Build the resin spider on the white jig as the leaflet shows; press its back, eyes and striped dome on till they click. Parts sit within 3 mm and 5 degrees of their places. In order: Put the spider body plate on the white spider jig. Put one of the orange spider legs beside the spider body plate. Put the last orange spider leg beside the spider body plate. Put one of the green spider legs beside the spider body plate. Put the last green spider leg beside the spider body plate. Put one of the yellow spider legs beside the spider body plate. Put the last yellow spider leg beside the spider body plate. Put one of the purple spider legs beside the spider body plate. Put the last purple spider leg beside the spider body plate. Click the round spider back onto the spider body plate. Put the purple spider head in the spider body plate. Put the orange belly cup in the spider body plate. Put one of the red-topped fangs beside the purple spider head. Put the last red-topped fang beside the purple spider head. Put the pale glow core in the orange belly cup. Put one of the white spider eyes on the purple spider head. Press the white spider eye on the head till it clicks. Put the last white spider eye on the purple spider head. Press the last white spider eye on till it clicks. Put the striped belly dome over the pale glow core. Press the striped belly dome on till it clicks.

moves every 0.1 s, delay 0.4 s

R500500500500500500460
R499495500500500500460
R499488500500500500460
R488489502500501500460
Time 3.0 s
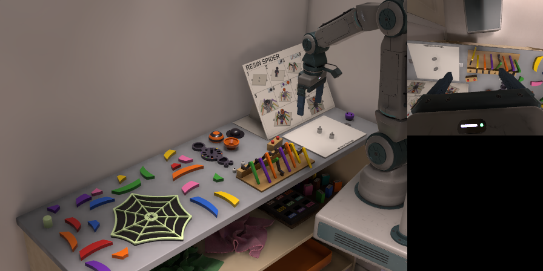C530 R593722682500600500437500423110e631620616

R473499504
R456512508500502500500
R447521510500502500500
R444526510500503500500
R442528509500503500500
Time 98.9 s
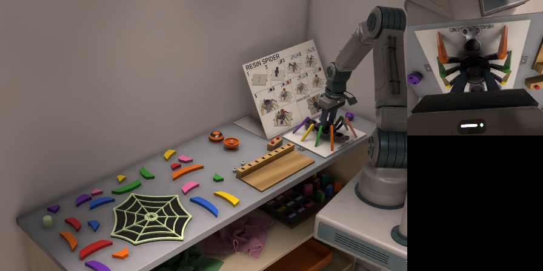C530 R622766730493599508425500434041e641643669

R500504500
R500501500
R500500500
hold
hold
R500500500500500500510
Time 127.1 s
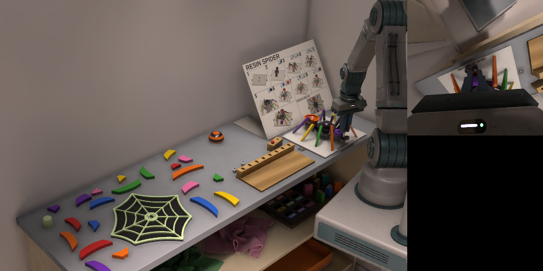C530 R634762712500600501407500464010e638634656

R500506499
R500506500
R499505500
R499506500
R500506500
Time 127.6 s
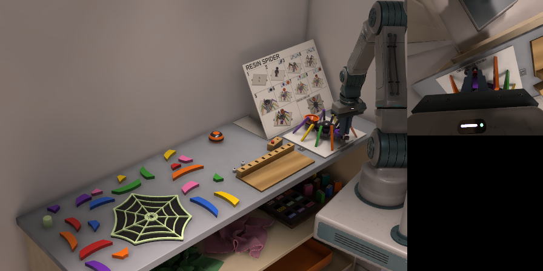C530 R634765711500600501407501464010e638635658

R500506500
R500504500
R500502500
hold
hold
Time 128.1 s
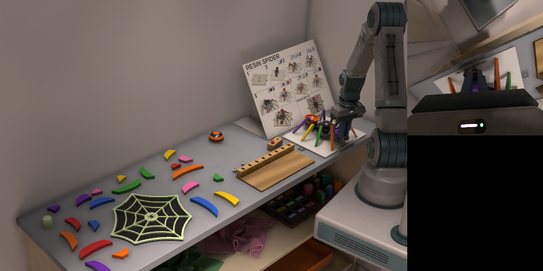C530 R634768711500600501407501463010e638637660

R500500500500500500513
hold
hold
hold
R500496500
R500488500
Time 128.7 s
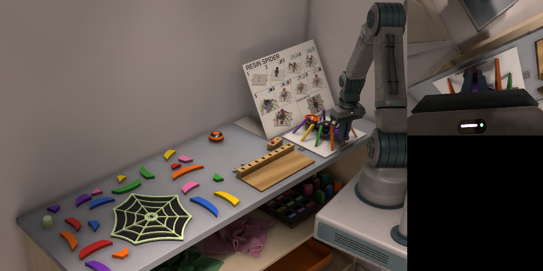C530 R634769711500600501407501463018e638637661

R499476500500498500500
R497465499500496500500
R486463493500493500500
R468469485500491500500
R451481479499488500500
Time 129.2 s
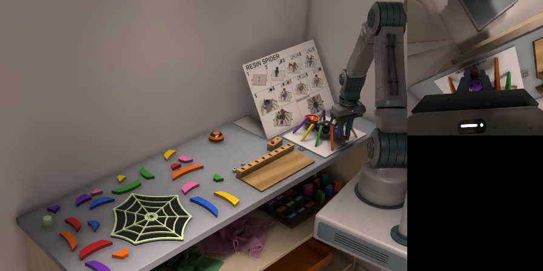C530 R634766711500600501407501463023e638636660

R443491478499486500500
R440498481499485500500
R438500486500484500500e483502502
R436500493500485500500
R437500499499485500500
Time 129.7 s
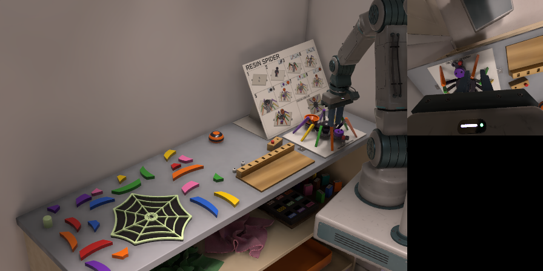C530 R620751706500600501414500450023e635629647

R440501504499486501500
R444502508500488501500
R453505510500491500500
R462512509500493500500
R475518506500495501500
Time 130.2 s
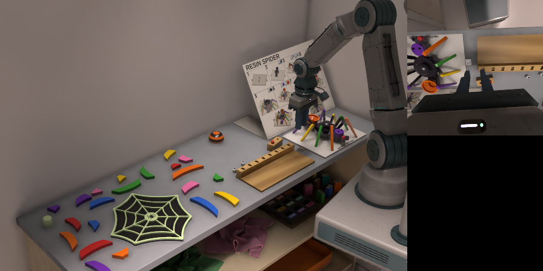C530 R589751702501600500430500428023e625630648

R488521503500496501500
R497519501
R500515500
R500509500
R500504500
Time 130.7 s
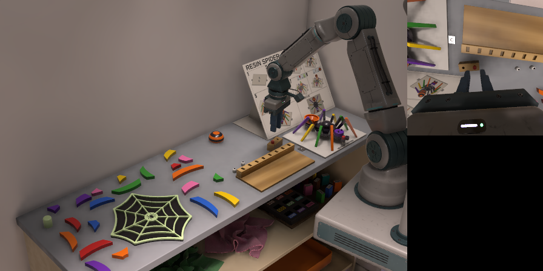C530 R569757706500600500441500420023e614638657

hold
hold
hold
hold
hold
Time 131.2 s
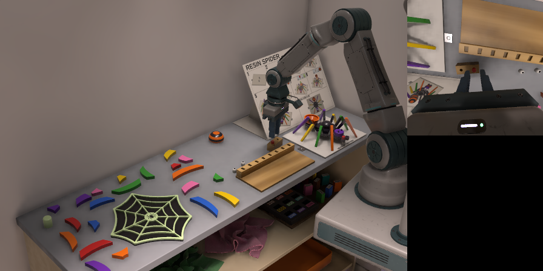C530 R569762706500600500442500419023e612641661

hold
R501505502
R501511503
R501517503
R500518501
R500515500
R500510500
R500505500501500500500
hold
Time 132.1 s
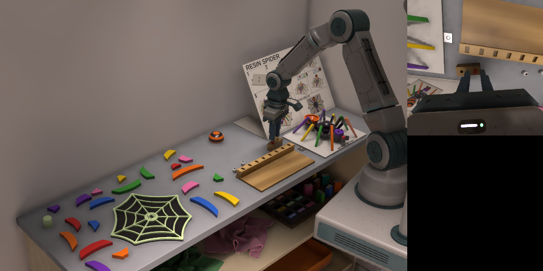C530 R569766707500600499442500419023e611643663

hold
hold
R500500500500500500477
hold
hold
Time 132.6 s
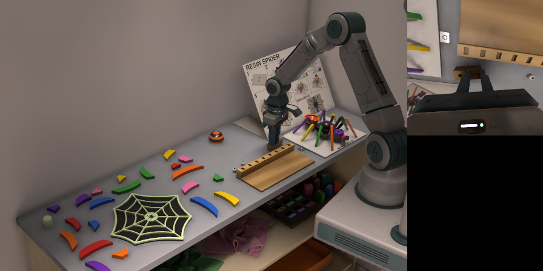C530 R569771707500600500442500419023e609646665

hold
R500498500
R500491500
R501481500
R506469497500498500500
R515463493500496500500
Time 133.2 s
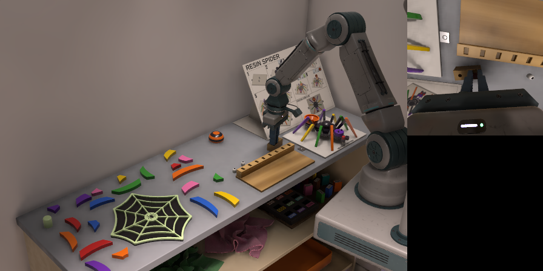C530 R569771707500600500442500419010e609646665

R534469484499492500500
R551480477499489499500
R562490477500486500500
R565493483500484500500
R567495493499483500500
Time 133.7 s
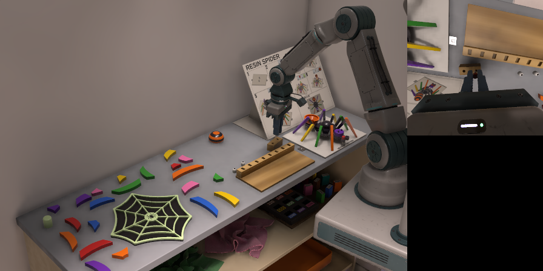C530 R573758705500600501445500417010e614639659

R568495504499482499500
R566495515500482499500
R563494523500483500500
R556495530500484500500e529505509
R549498534500486500500e527509515
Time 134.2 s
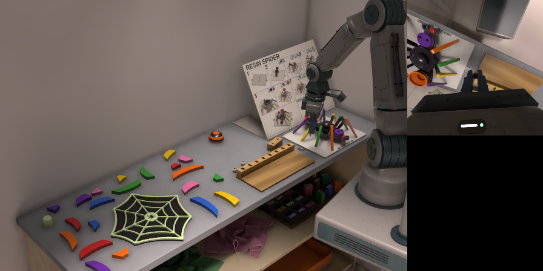C530 R604753697499600500468500405010e631629646

R540503533500489499500e522512519
R532510528500493499500
R519517517501495500500
R509522508501497500500
R502519502
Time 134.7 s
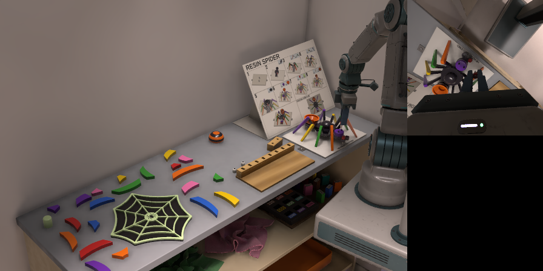C530 R633751709499600499496499400010e646630648

R499513501
R499506500
R500503499
hold
hold
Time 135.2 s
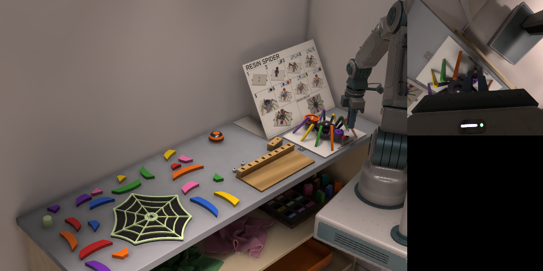C530 R640759716500600500502500400010e652636657

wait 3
R500501500
R499503500
R499505500501500501500
R499506500
R500505500
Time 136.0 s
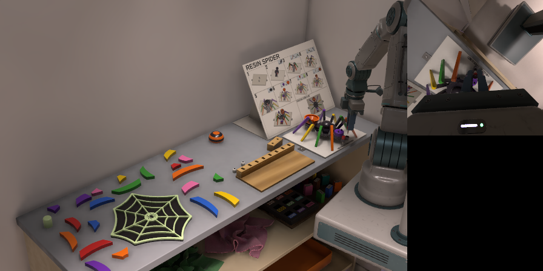C530 R640761715500600500502500400010e652636658

R500505500
R500505500
R500506500
R500506500
R500506500
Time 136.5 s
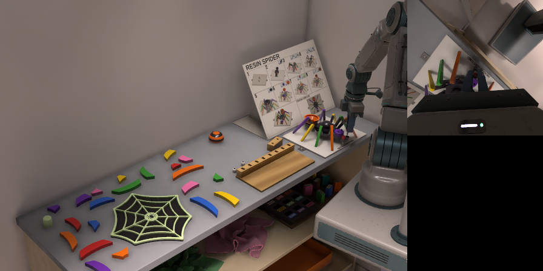C530 R640763715499600501502501400010e652637659

R500506500
R500506500
R500506500
R500505500
R500504500
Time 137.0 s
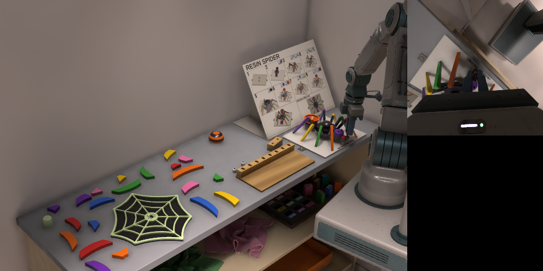C530 R640766715499600501502501400010e652638661

hold
hold
hold
R500500500500500500529
hold
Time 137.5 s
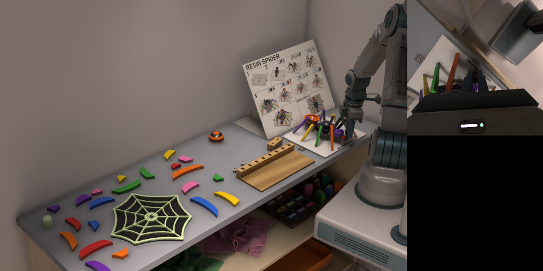C530 R640769715499600501502501400010e652640663

hold
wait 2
R500494500500501500500
R500485500500503500500
R499472501500509500500
R498463502501516501500
